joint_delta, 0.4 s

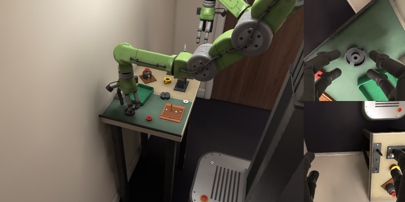R joints 27 -41 61 95 115 154 -3, 325 -324 204, 0 0 -100, 0 100 0, 126, tips 18 -74 147, 18 74 147, -18 74 147, -18 -74 147. L joints -6 16 15 58 146 108 -67, 548 147 52, 0 0 -100, 78 -62 0, 46, tips 18 31 147, 18 -31 147, -18 -31 147, -18 31 147. Torso joints 829. Base. Camera 168 885 761, 27 -72 -64, -94 -34 0

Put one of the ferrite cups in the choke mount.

L497505491492508484510501t500500500i500500500m500500500r500500500 B500500500
